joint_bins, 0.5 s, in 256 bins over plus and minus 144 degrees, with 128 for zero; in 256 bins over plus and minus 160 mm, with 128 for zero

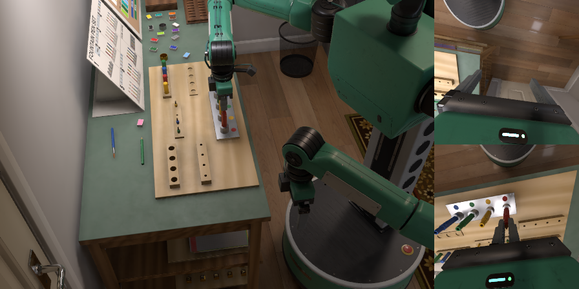R joints 84 71 -86 130 87 -90 84, 429 -314 147, 0 0 -100, 41 91 0, 9. L joints 90 43 -78 111 -85 102 -136, 532 178 244, 0 0 -100, 42 91 0, 110. Torso joints 592. Base. Camera 1037 690 1230, -34 -59 -73, -85 53 -4

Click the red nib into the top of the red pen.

128 128 128 128 127 128 128 0 128 128 128 128 128 128 128 255 128 128 128 128
